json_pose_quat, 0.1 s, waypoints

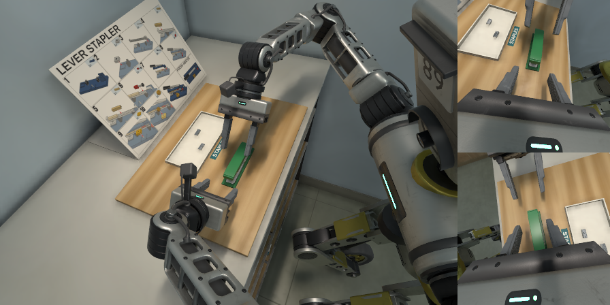R 405 -148 98, 23 58 -78, 93 -38 0, 50. L 443 -52 64, -30 -76 -58, -93 37 0, 60. Base. Camera 377 280 607, 7 -63 -78, -100 -3 -6
{"right": {"position": [0.405, -0.148, 0.098], "rotation": [0.185, -0.784, -0.527, -0.271], "gripper": 0.050}, "left": {"position": [0.443, -0.052, 0.064], "rotation": [0.381, 0.497, -0.736, 0.258], "gripper": 0.060}, "base": [0.000, 0.000, 0.000]}

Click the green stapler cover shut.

{"right": {"position": [0.400, -0.158, 0.123]}, "left": {"position": [0.452, -0.031, 0.084], "rotation": [0.380, 0.492, -0.740, 0.255]}}
